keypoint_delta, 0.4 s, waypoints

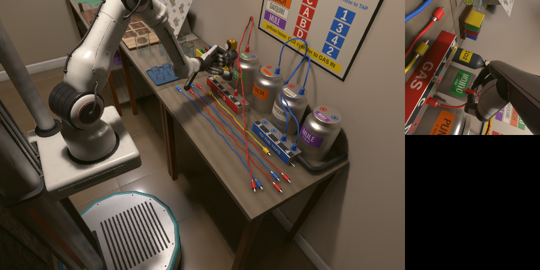R 165 703 1118, 95 32 3, -2 -4 100, 3, tips 26 49 154, 26 81 157, 9 64 88, -14 62 79, -31 60 71. Base. Camera 866, 2 72 69, 100 -2 0

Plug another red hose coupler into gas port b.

R501566498500497506500498497t500508497i502492496m500500501r499500500l501499500 B500500500
